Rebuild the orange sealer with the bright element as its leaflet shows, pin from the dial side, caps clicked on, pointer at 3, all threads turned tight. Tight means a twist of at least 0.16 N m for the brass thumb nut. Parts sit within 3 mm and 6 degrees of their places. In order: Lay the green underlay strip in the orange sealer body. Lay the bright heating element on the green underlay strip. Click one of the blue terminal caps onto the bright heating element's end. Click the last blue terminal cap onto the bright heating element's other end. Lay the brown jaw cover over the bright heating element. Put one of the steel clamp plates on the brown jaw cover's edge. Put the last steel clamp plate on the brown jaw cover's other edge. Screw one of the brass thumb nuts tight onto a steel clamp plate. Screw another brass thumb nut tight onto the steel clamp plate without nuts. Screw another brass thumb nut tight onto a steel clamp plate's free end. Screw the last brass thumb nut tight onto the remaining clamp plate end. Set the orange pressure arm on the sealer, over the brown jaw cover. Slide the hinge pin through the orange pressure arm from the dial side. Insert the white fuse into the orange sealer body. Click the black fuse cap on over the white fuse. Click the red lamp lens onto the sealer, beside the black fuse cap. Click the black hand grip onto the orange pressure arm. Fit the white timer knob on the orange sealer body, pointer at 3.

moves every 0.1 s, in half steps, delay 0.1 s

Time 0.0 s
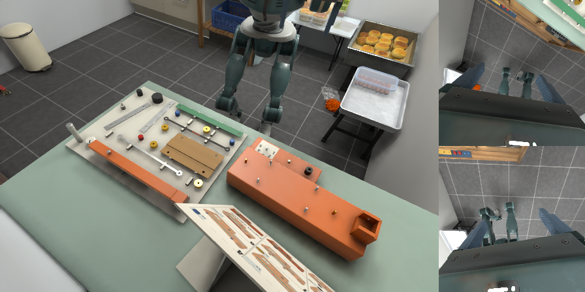C552 R484575479501600501405500532110e443533540 L561573414500600500405500530110e621531456

hold
L503504503
L512510508
L527524516
L543538527
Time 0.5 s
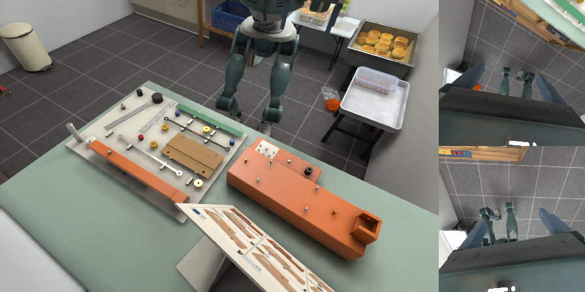C552 R484575479501600501405500532110e443533540 L562575415500600500405500530110e623531456

L557550534
L566556538
L571560540e584520521
L570560543500500500500
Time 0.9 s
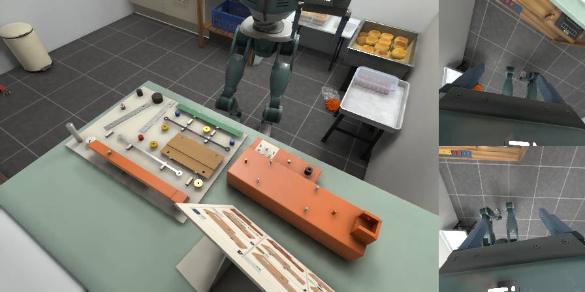C552 R484575479501600501405500532110e443533540 L575586422500600500405500530110e638534458

L567556542
L560552536
L547542527
L531528519
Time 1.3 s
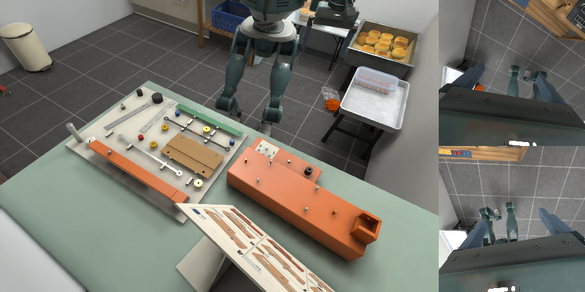C552 R484575479501600501405500532110e443533540 L588598431499600500405500530110e655540463

L516514510
hold
hold
hold
B503499497
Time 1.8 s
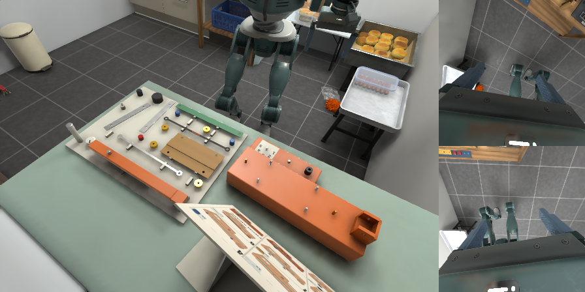C552 R484575479501600501405500532110e443533540 L591600433500600500405500530110e659543465

B511498488
B521496475
B532493462
B542490451
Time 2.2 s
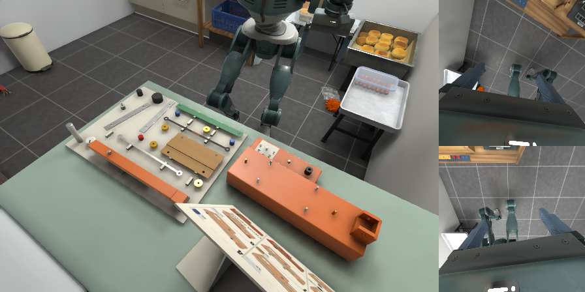C552 R478575478500600501407500536110e441533540 L583600426500600500406500535110e654543458

B551488441
B557486432
B562485427
B565484423
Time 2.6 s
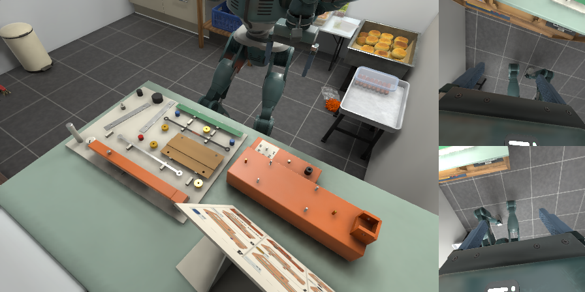C552 R455575475501600500415500552110e430533543 L548600406500600500414500551110e627543426

B566483422
B565483422
B564483424
B559485430
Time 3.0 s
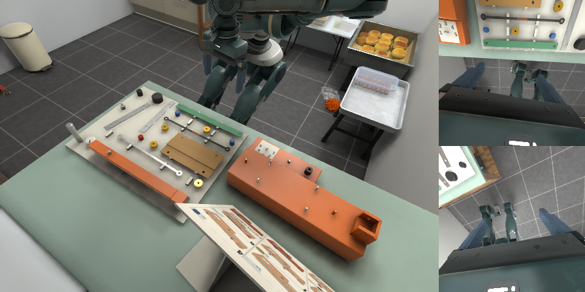C552 R424575478501600500429500570110e416533550 L500601389500600500428500570110e581543391

B553487437
B545489446
B537491456
B528494467
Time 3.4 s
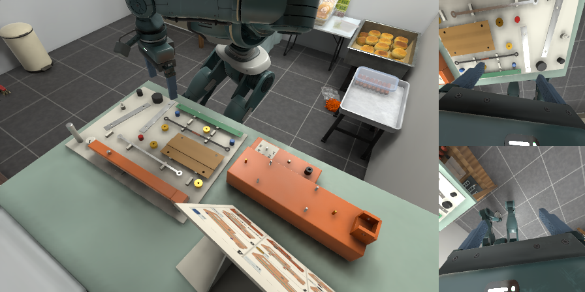C552 R402575485501600500443500582110e406533558 L460601384500600500442500581110e538543371

B517497479
hold
hold
hold
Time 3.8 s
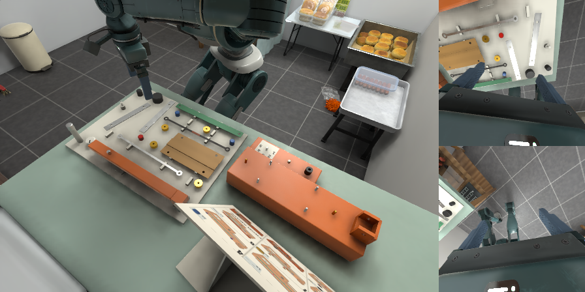C552 R396575488501600500447500585110e403533562 L449600384500600500446500584110e522543366

hold
hold
hold
hold
Le498510495
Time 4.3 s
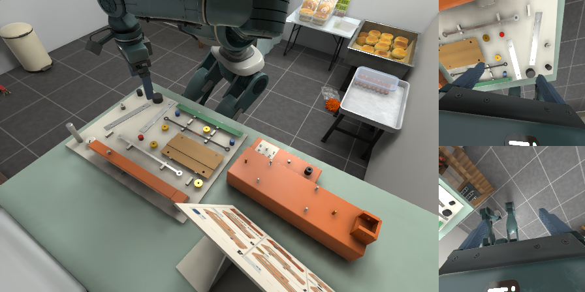C552 R396575488501600500447500585110e403533562 L450600384500600500446500584110e522543366

Le497528487
Le497538483
Le493542483
Le495540484
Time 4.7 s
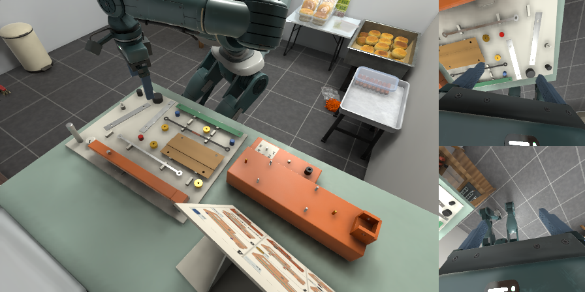C552 R396575488501600500447500585110e403533562 L449600384500600500446500584110e522548364

Le494540486
Le493538488
Le492538489
hold
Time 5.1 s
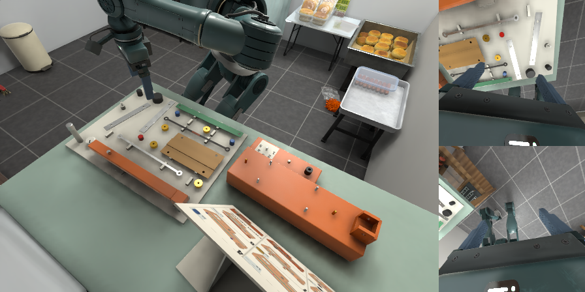C552 R396575488501600500447500585110e403533562 L449600385500600500446500584110e520556361

hold
L500500500
hold
hold
L502494505500498500500
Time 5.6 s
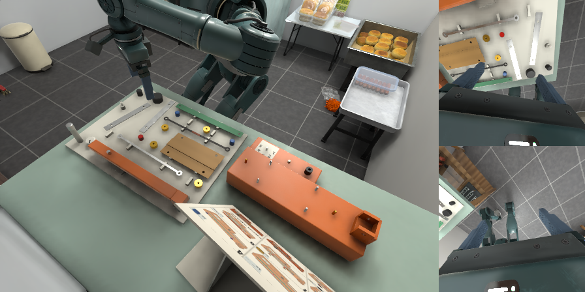C552 R396575488501600500447500585110e403533562 L449600384500600500446500584110e519559360

L504486515500494500500
L504482533500486500500
L507484550500480500500
L509488558500478500500
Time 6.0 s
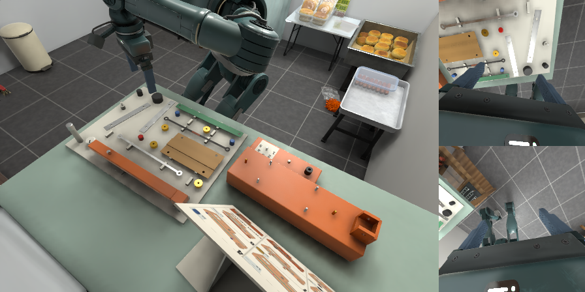C552 R396575488501600500447500585110e403533562 L450598389500600500440500580110e519558361

L508494555502480501500
L506502543502486501500
L503508526500490500500
L501506512
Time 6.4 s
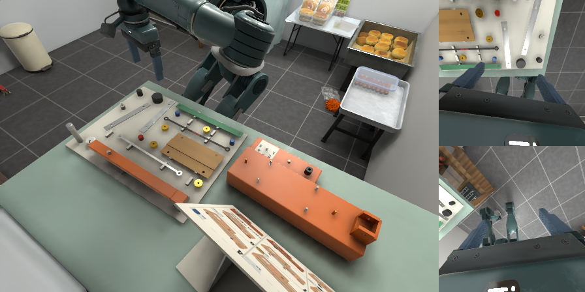C552 R396575488501600500447500585110e403533562 L452597399500600500431500572110e516555362

hold
hold
L501500498500490500500
L504504497500476500500
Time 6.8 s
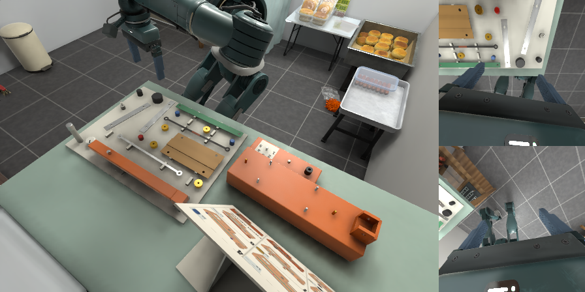C552 R396575488501600500447500585110e403533562 L452598400500600500429500571110e515555362

L506510496500452500500
L507518495502432501500
L510524494502418501500
L512528493500412500500e518500500
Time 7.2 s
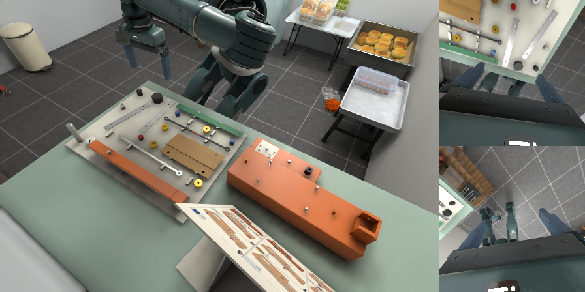C552 R396575488501600500447500585110e403533562 L453600399500600500408499538110e517556361

L512532495501406498500e516500499
L512538495501404498460e514504498
L512548493501406498460
L511554492498410499460
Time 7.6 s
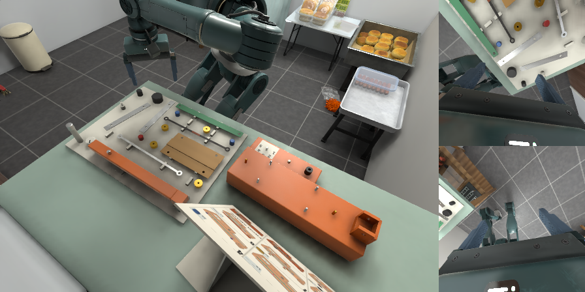C552 R396575488501600500447500585110e403533562 L456608398501600501404501471103e520557361

L510566494498418499460
L507572495499430502460
L506560496499456502460
L503540499500480500461
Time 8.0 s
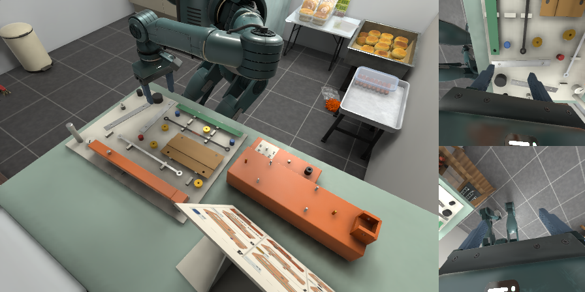C552 R396575488501600500447500585110e403533562 L458622397501600500434501425067e522561360

L500520500
hold
L500500500
hold
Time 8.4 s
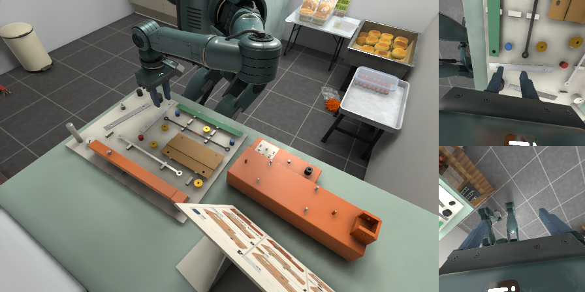C552 R396575488501600500447500585110e403533562 L458625397501600500437501422033e522563359

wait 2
B496501505
B488503519
B478506535
B473507542
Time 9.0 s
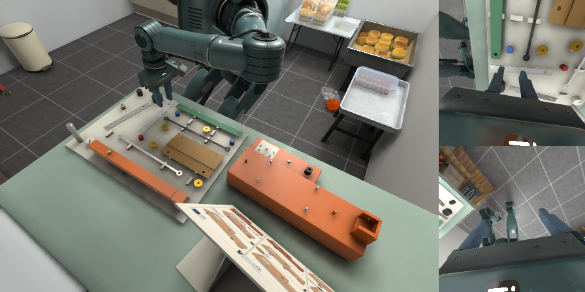C552 R398576487501600500445501584110e404533560 L462626397501600500439501421033e527563361

B476507536
B487504520
hold
hold
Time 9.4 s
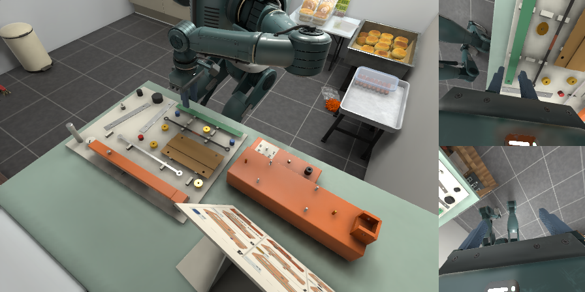C552 R409575480501600500437500578110e407533553 L481625396501600500447501415033e549563367

hold
hold
hold
hold
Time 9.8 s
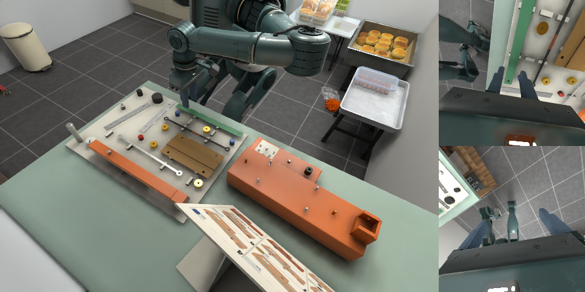C552 R408575479501600500437500578110e406533553 L480625396501600500447501415033e548563367

L499510502
L499520502502500501500
L498532499
L498536499
L500532500
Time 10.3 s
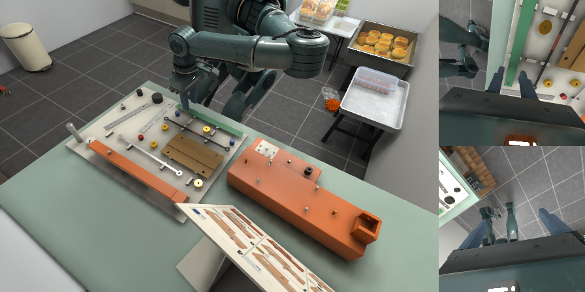C552 R408575480501600500437500578110e406533553 L480629396500600501447501415033e548565366

L500526500
L500516500
L500508500
hold
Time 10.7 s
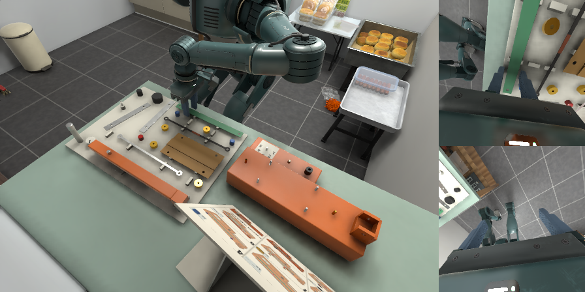C552 R408575479501600500437500578110e406533553 L480635396501600501447501415033e547567366

hold
L500500500499500502486
hold
L498500499500500500500
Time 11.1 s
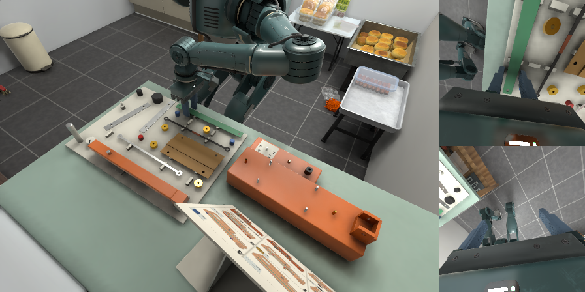C552 R408575480501600500437500578110e406533553 L480635396500600501447501415027e548567366

hold
L500500500
L502500501500500500496
hold
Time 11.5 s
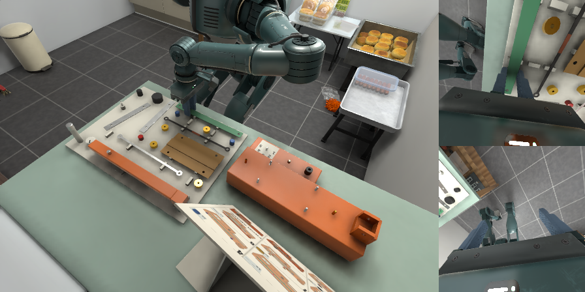C552 R408575480501600500437500578110e406533553 L480635396500600501447501415021e547567366

hold
hold
L501488498
L505472496
L523452486
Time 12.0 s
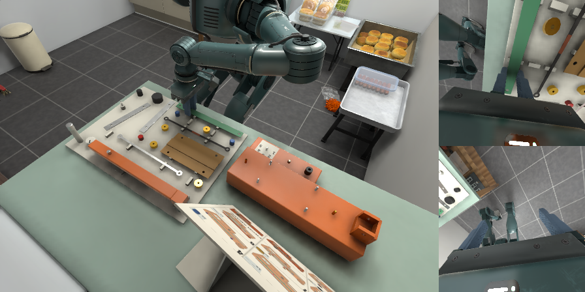C552 R408575479501600500437500578110e406533553 L480634396500600501447501415021e548567366

L547440476500502500500
L567440460
L579448449499502497500
L584458440499502497500
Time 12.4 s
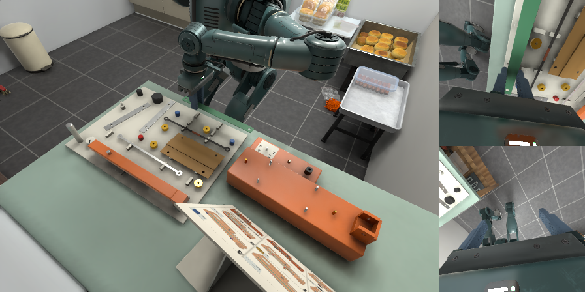C552 R408575480501600500437500578110e406533553 L488623391499600501446500416021e561567369

L583464435
L581472426501502498500
L576478423
L573482416499502497500
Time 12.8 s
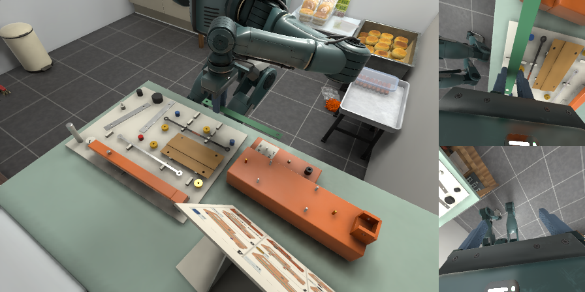C552 R408575480501600500437500578110e406533553 L505615378499600501445501417021e579574377

L568484413497502498500
L563490410498502499500
L558494404498502499500
L551500400498502499500
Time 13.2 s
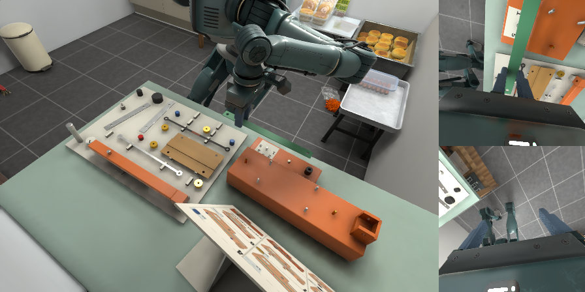C552 R408575480501600500437500578110e406533553 L519612360499600501443500418021e588579383

L545506401498502499500
L536512404498504499500
L528518413
L518524440
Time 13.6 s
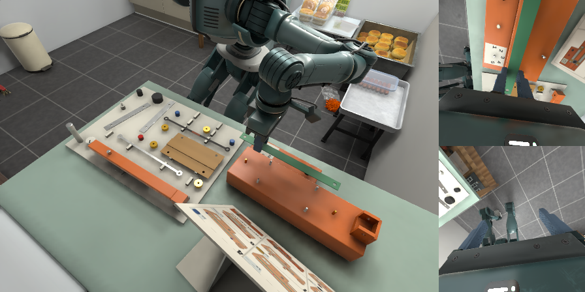C552 R408575480501600500437500578110e406533553 L529613339499600501442500419021e587579382

L507524467
L501514487
hold
hold
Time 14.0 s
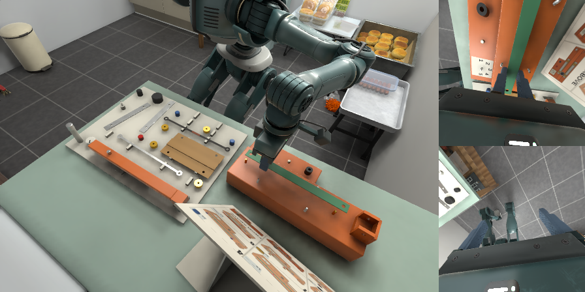C552 R408575479501600500437500578110e406533553 L531617330499600500441500419021e585578381

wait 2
L497502498
L494506498
L492508497503500499500
L489508498
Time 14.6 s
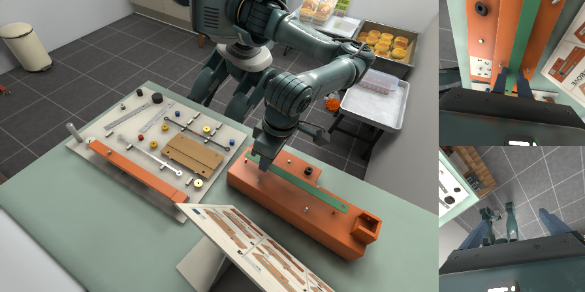C552 R408575480501600500437500578110e406533553 L531617330499600500441500419021e585578380

L489506498502500501500
L492508497
L497510498
L500512500
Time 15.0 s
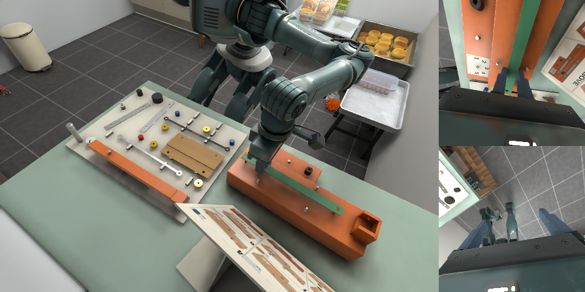C552 R408575480501600500437500578110e406533553 L529619330499600502441501419021e583577379

L501512503
L500512500
L500510500
L500510500
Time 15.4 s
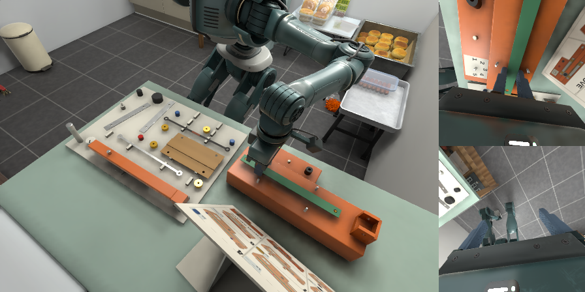C552 R408575480501600500437500578110e406533553 L529621330499600502441501419021e584577379

L500512500
L500512500
L500508500
hold
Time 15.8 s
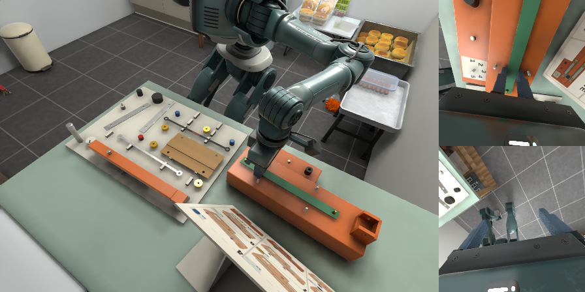C552 R408575480501600500437500578110e406533553 L529624330499600501441501419021e584578380

hold
L500500500500500500500
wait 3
L500500500500500500510
L500500500500500500509
hold
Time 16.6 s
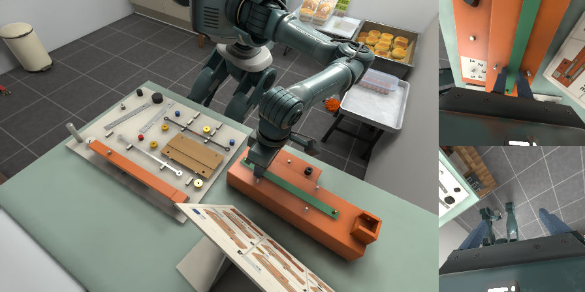C552 R408575480501600500437500578110e406533553 L529624330499600501441500419025e584578380

hold
hold
L500492500
L497480501502500501500
L482462505
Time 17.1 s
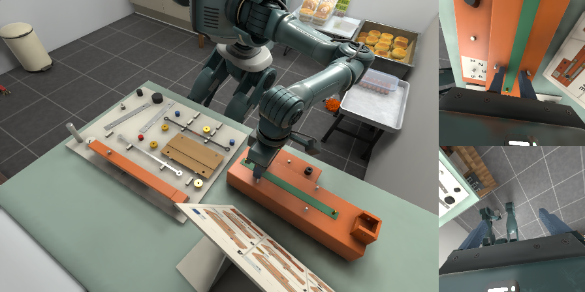C552 R408575479501600500437500578110e406533553 L529623330499600501441500419030e584578380

L463450509
L436454518
L417466525500498500488
L405480529
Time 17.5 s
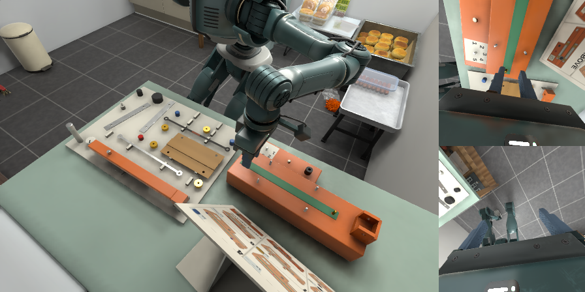C552 R408575480501600500437500578110e406533553 L519613333498600502441500419030e580575377

L401490531500498500500
L401498531
L402502529498500499500e431478474
L400508528e429478478
